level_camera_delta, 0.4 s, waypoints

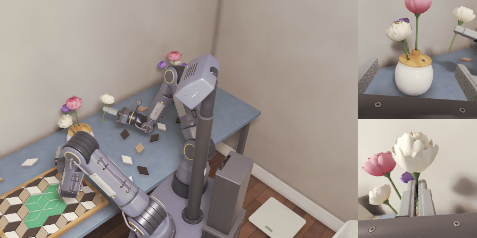R -290 1104 1430, -96 -23 19, 9 37 92, 3. L -388 1128 1161, -14 0 99, 99 0 14, 110. Base. Camera 1322, 4 63 78, 100 -6 0

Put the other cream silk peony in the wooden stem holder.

R433511503501500503497 L500500500 B500500500
